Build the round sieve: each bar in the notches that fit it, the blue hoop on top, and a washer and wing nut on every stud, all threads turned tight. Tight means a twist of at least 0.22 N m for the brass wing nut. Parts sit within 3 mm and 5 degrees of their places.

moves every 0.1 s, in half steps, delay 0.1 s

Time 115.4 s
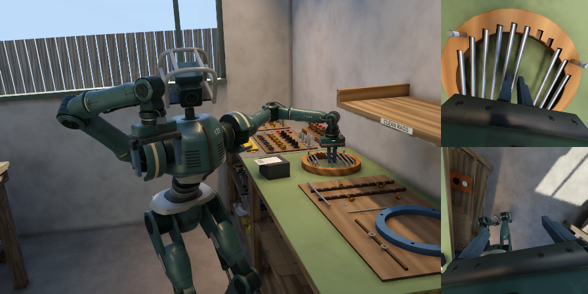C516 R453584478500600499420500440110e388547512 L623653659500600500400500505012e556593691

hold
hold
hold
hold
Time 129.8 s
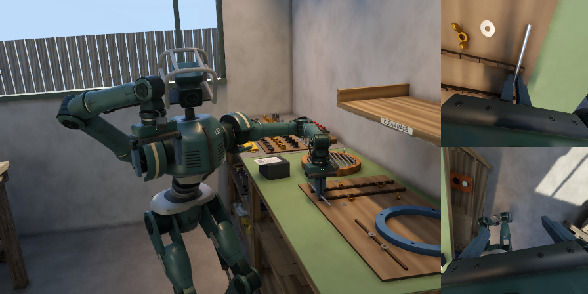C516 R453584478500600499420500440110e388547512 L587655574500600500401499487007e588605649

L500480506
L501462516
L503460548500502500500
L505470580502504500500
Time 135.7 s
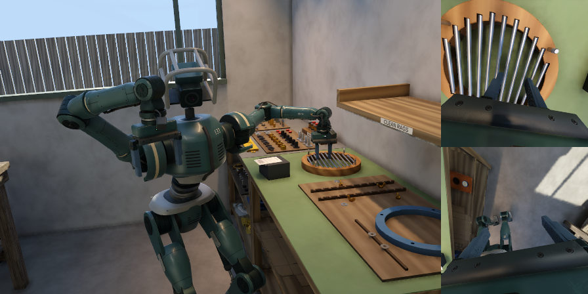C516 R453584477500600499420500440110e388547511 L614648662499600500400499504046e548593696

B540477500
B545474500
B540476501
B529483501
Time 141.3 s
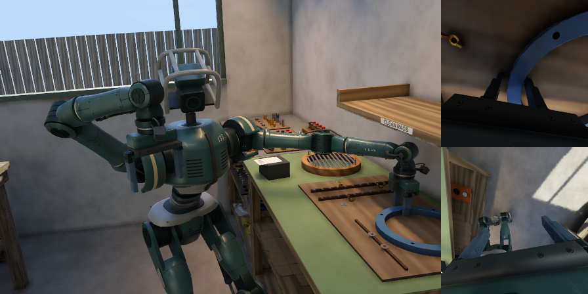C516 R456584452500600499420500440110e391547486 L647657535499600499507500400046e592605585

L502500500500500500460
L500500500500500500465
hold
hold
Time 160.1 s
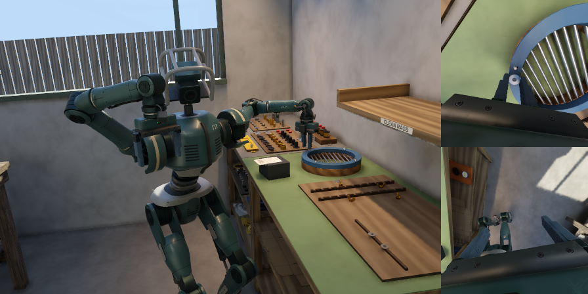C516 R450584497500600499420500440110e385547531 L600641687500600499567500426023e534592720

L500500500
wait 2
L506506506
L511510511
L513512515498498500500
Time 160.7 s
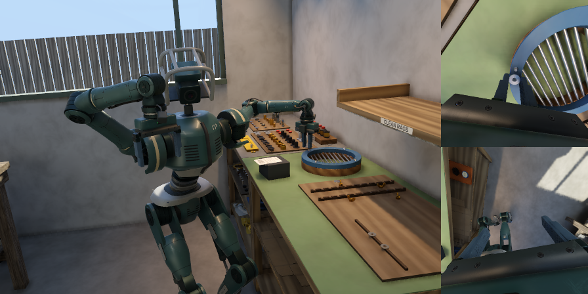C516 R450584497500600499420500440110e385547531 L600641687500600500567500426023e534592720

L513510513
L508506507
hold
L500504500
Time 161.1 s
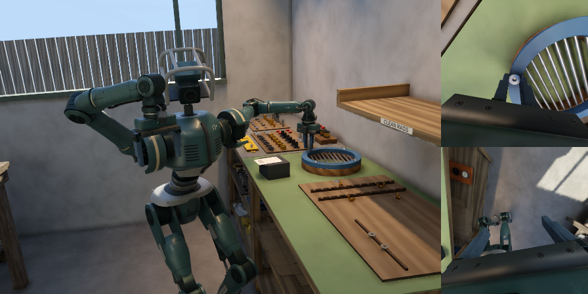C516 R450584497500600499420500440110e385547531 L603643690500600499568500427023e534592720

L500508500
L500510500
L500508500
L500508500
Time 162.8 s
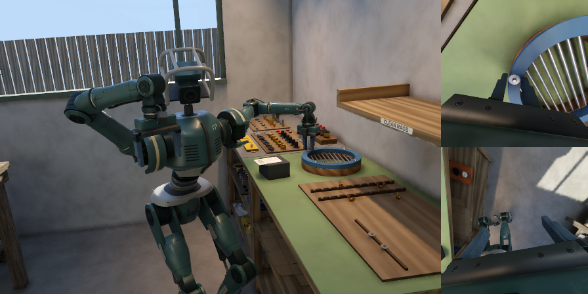C516 R450584497500600499420500440110e385547531 L603646690500600499568500427030e534592720

L495470482500508500500e502504500
L487478459500518500500
L482496435500530500506
L479506413500540500500
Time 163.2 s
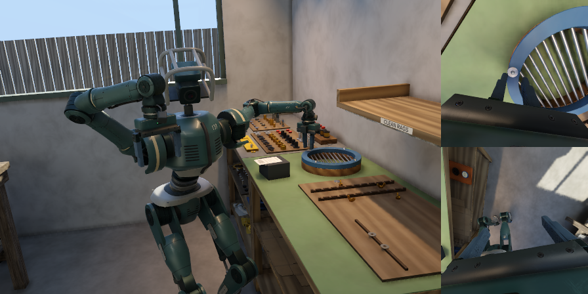C516 R450584497500600499420500440110e385547531 L602642686500600499563499422030e535593720

L478506399500544500500
L479500395500546500500e549506479
L481496393500548500500e558508472
L485494391500548500500e568510464
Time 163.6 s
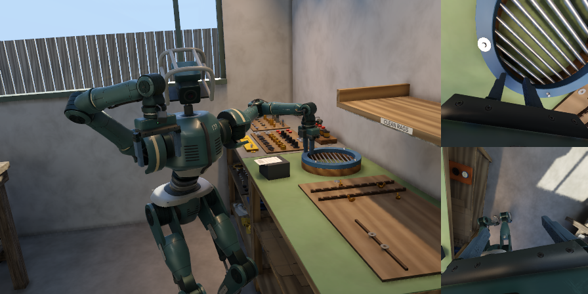C516 R450584497500600499420500440110e385548531 L597643666500600500537500407036e543593717

L491494390500546500500e575508453
L499500390500548500500e581512443
L509504391500548500500e582514433
L520516399498546500500
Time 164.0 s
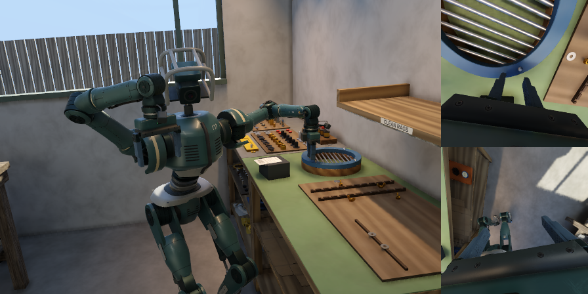C516 R450584497500600499420500440110e385547531 L596642644500600500503500400036e558595707

L530526402498546500500
L545532411500544500500
L555532422500542500500
L560522440500538500500
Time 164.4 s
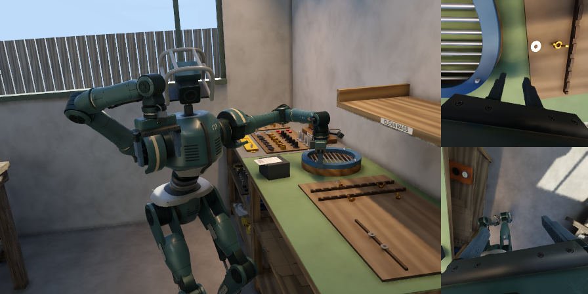C516 R450584497500600499420500440110e385547531 L603646624500600500470500404036e573598692

L556510458500532498500
L544502473500522498500
L529500486498514498500
L516500493
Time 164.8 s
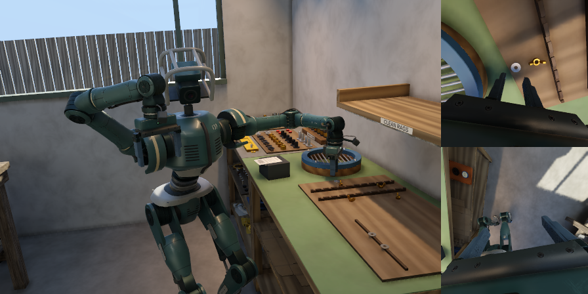C516 R450584497500600499420500440110e385547531 L614649614500600501449500414036e580601680

L506500498500502500500
hold
hold
hold
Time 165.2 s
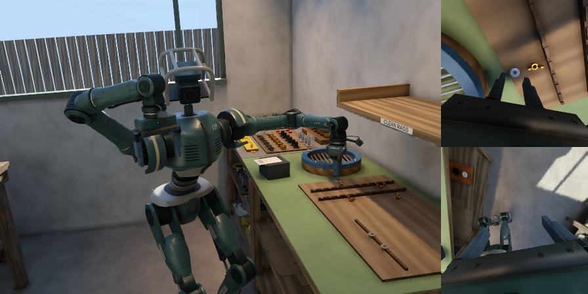C516 R450584497500600499420500440110e385547531 L616649613500600500447500415036e581602678

L500514500
L500528500500500498500
L500534500
L502530500
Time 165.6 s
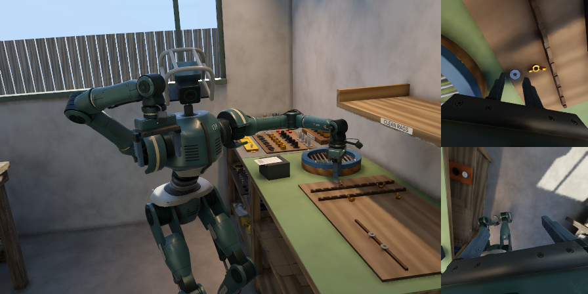C516 R450584497500600499420500440110e385547531 L616653613501600500447501415036e581602679

L502528500
L500524500
L500514500
hold
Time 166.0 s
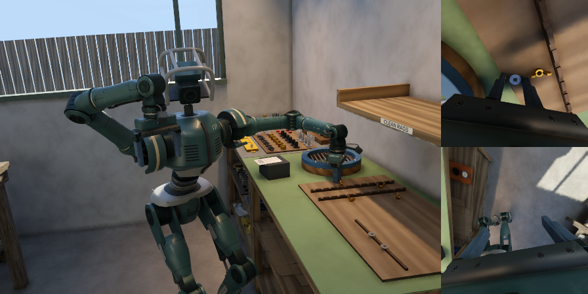C516 R450584497500600499420500440110e385547531 L616658613501600500447501415036e581603679

hold
hold
L500504500500500500482
hold
hold
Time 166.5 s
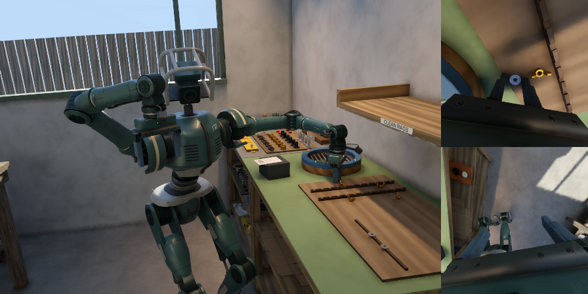C516 R450584497500600499420500440110e385547531 L616658613501600500447501415029e581603679

hold
hold
hold
L500504498500500500494
hold
hold
L500504500
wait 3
L496484502
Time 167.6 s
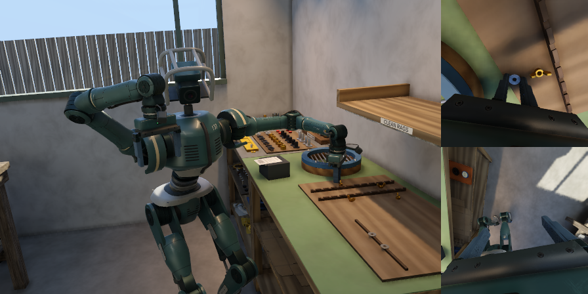C516 R450584497500600499420500440110e385547531 L616658613501600500447501415023e581603679

L489464509
L467456524498494500500
L445462544500490500500
L428468561500488502500
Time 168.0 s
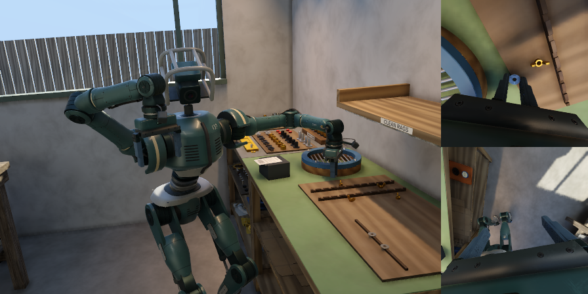C516 R450584497500600499420500440110e385547531 L611652616501600500449500414023e579601682

L424470571500486502500
L427472581500486502500e439480582
L435474588500486502500e427484583
L454478597500486502500e419486579
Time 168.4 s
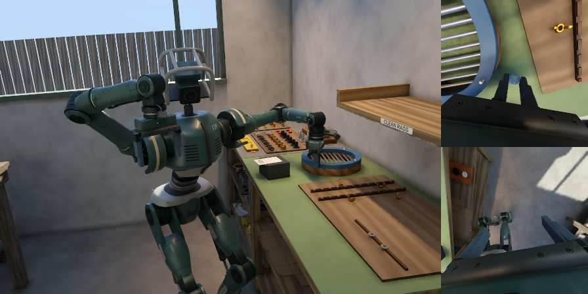C516 R450584497500600499420500440110e385547531 L596646631501600500457500410023e569597698

L474484604500484502500e412486574
L503490608500484502500e418492561
L527494607502486500500
L552496597502486500500
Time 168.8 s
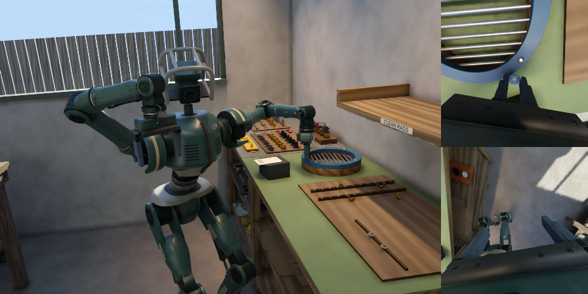C516 R450584497501600499420500440110e385547531 L592643652500600499467499406023e551594712

L572496588502484500500
L585496575502484500500
L592496568502486498500e527504484
L596496558500486498500e539510478
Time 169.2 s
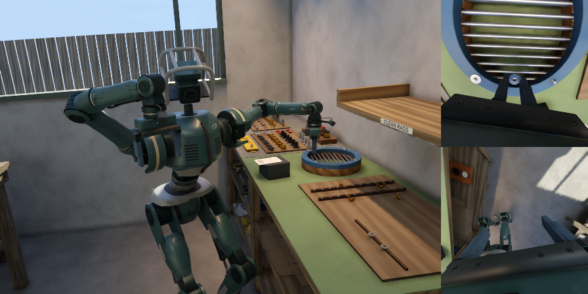C516 R450584497500600499420500440110e385547531 L607642670500600500478500402023e547593715

L597496552500486498500e546510471
L601496548502486500500
L603498544502486500500
L599498538502486498500
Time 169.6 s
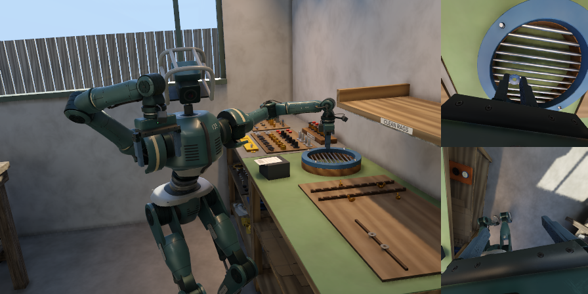C516 R450584497501600499420500440110e385547531 L626641681499600500488500401023e556594709

L588498533502488498500
L563502522502492498500
L541504511
L522504505500498498500
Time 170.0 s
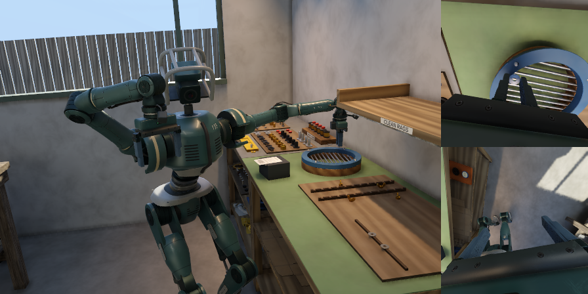C516 R450584497500600499420500440110e385547531 L642641688500600500495500400023e568596698

hold
hold
hold
hold
L508504500
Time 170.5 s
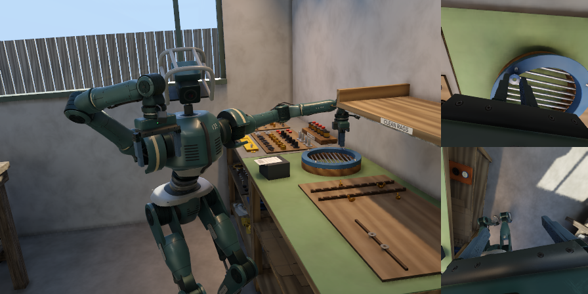C516 R450584497500600499420500440110e385547531 L644641688500600500496500400023e570597696

L518508499
L522510497502500500500
L518510497
L510506497
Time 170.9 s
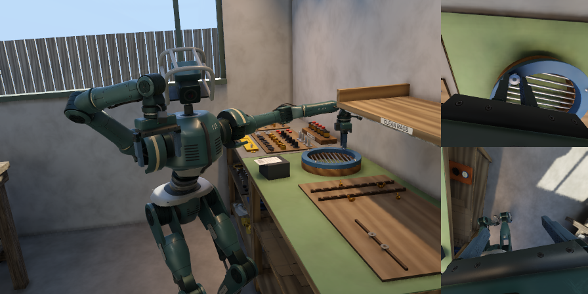C516 R450584497500600499420500440110e385547531 L647643688500600500496500400023e573597693

hold
L500504500
L500506500
L500508500
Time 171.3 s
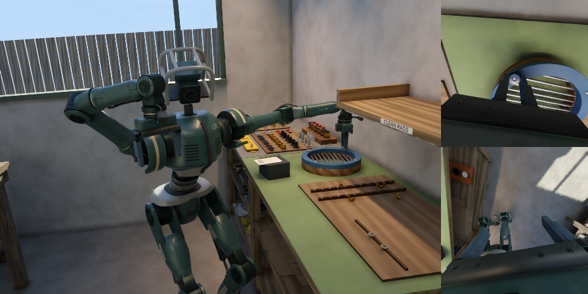C516 R450584497500600499420500440110e385547531 L648644688500600501496501400023e574598691

L500508500
L500508500
L500508500
hold
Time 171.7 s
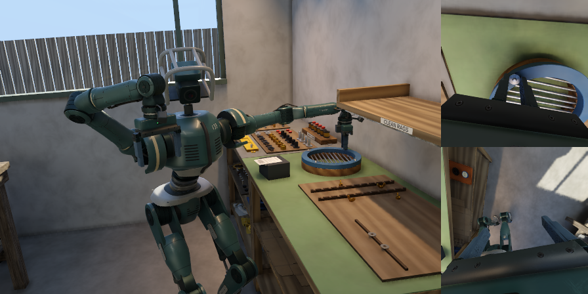C516 R450584497500600499420500440110e385547531 L648645688500600501496501400023e573598692

hold
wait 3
L500502500500500502510
L500502500500500502507
hold
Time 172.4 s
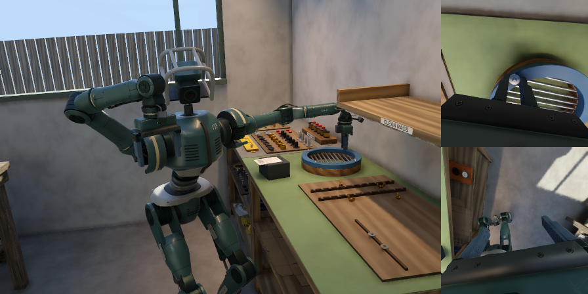C516 R450584497500600499420500440110e385547531 L648646688500600500496500400023e574598691

hold
hold
hold
L492484495500502500500
L479468489500506500500
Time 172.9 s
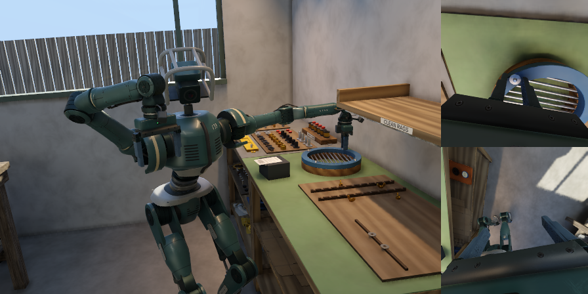C516 R450584497500600499420500440110e385547531 L648645688499600501496501400030e574598691

L451470481500516498500
L422486471500524498506e438486572
L403498460500530500500
L399500450498532502500
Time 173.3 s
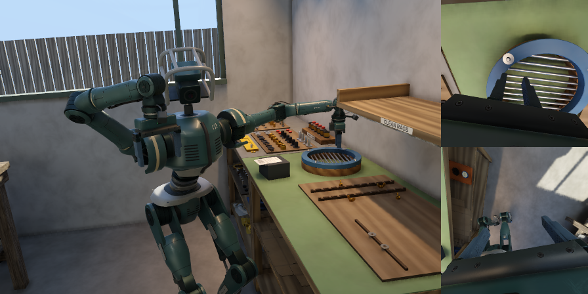C516 R450584497500600499420500440110e385547531 L636641683501600501483501401036e566595700

L400500442498532502500
L402500436498532502500e458498533
L409500429500534502500
L417500423500534502500
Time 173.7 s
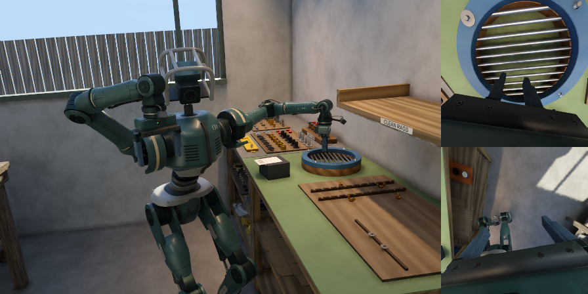C516 R450584497500600499420500440110e385547531 L616641670501600501461501408036e555593710

L425500415498534502500
L432500406498534502500
L442502399498532502500
L452502397500532502500
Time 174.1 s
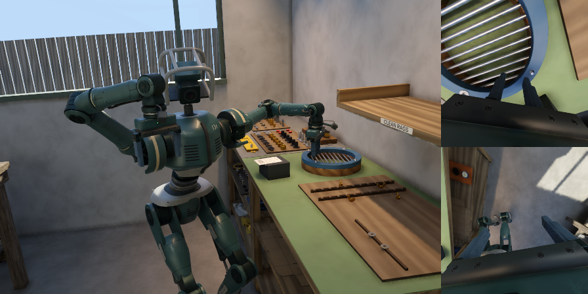C516 R450584497500600499420500440110e385547531 L601641652500600501440501420036e554593710

L463504392500534500500
L473508391498532500500
L483514389498532502500
L491520388498532502500
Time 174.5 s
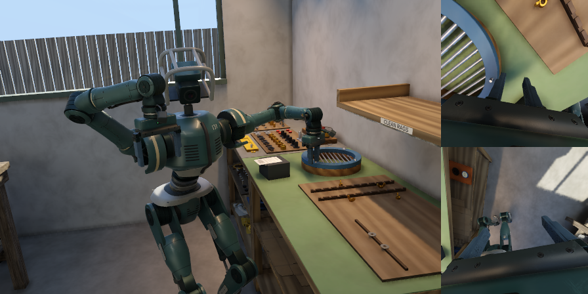C516 R450584497500600499420500440110e385547531 L595642630500600501423500436036e566595701

L501524388500532500500
L507524391500532498500
L512522397498530500500e546518407
L512520409498526500500
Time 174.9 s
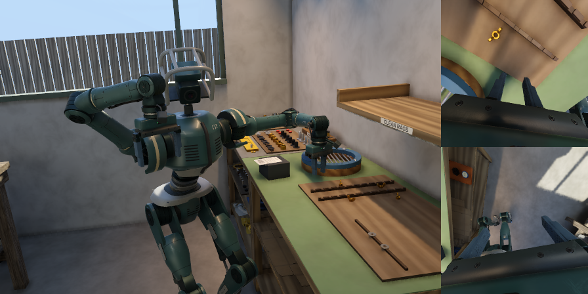C516 R450584497500600499420500440110e385547531 L596647607500600501410500456036e579601682

L512514433498518498500
L509512455500514498500
L507506480
L502502494
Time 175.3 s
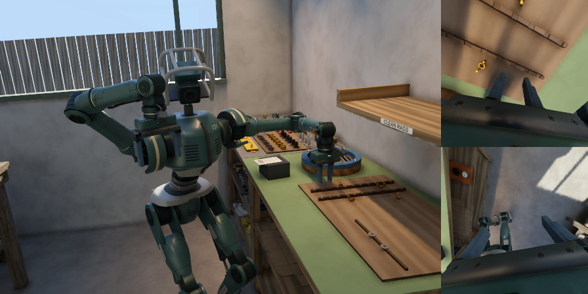C516 R450584497500600499420500440110e385547531 L598650594500600501405500468036e585603668

hold
hold
B501499500
B507496500
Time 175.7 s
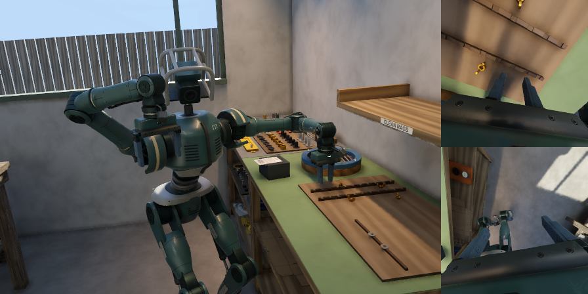C516 R450584497500600499420500440110e385547531 L598650594500600500405501468036e585603667

B518490500
B531483500
B542477500
B550473500
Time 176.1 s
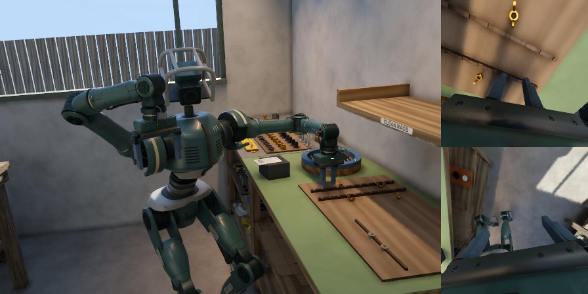C516 R451584487500600499420500440110e386547524 L599650585500600500405501468036e586603660

L500500498 B554470500
B555469500
B552471500
B546475500
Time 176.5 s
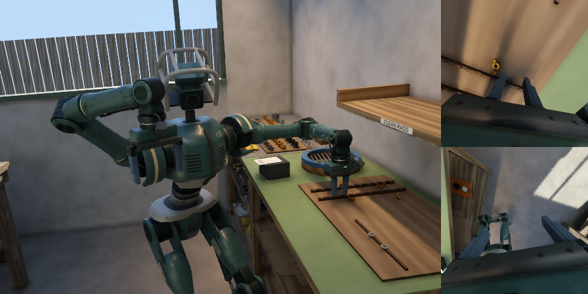C516 R455584462500600499420500440110e389547499 L603650559500600500405501468036e589603635

B536481500
B523488500
B511494500
hold
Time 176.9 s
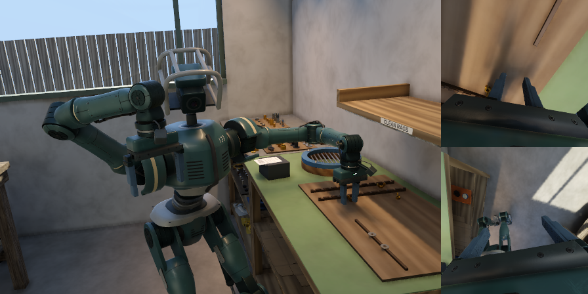C516 R457584446500600499420500440110e392547481 L605650544500600501405501468036e592603617

hold
hold
hold
hold
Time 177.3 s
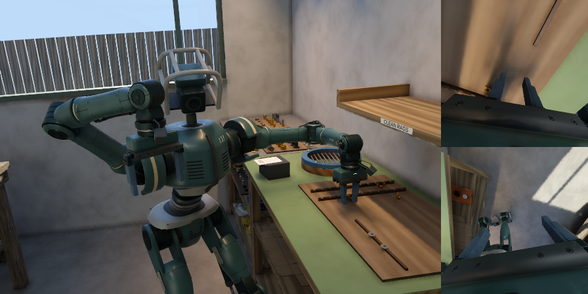C516 R457584447500600499420500440110e392547481 L605650544500600500405501468036e592603617

hold
L501500482500506500500
L502500462500516500500
L504500440500524500500
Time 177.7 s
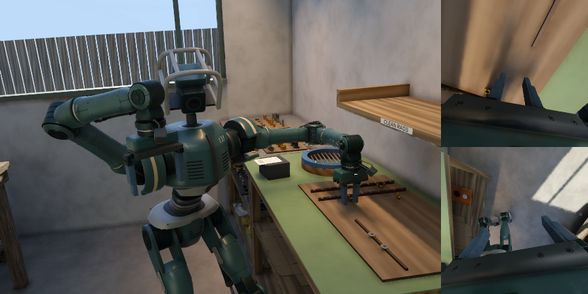C516 R457584447500600499420500440110e392547481 L605650542500600500404500470036e592604616

L505500424500530500500
L504500408500538500500
L506500399500542500500
L506498395500542500500
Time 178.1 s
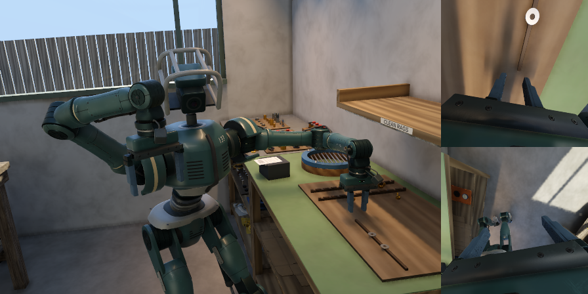C516 R457584447500600499420500440110e392547481 L607650525500600501400500494036e595605600

L506498397498540500500
L505500412498536498500
L505500426498530498500
L505500446500522498500
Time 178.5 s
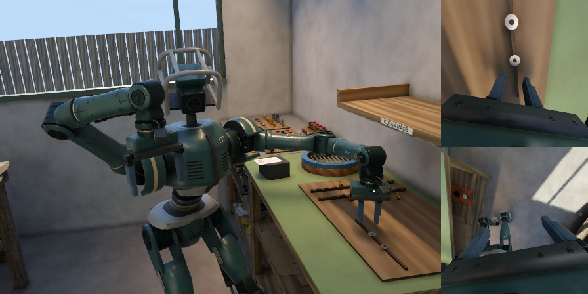C516 R457584447500600499420500440110e392547481 L608649505500600500402500521036e593605579

L502500466500514498500
L501500484
L502500494498502500500
hold
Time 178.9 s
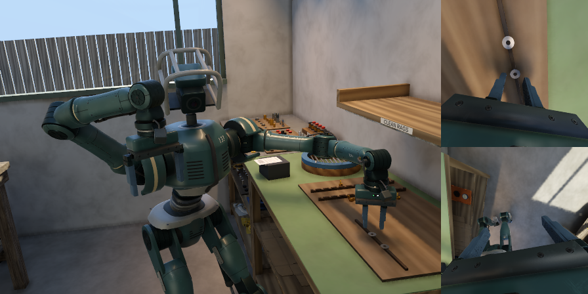C516 R457584447500600499420500440110e392547481 L609649499500600501404500530036e590604571

hold
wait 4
L500500502
hold
hold
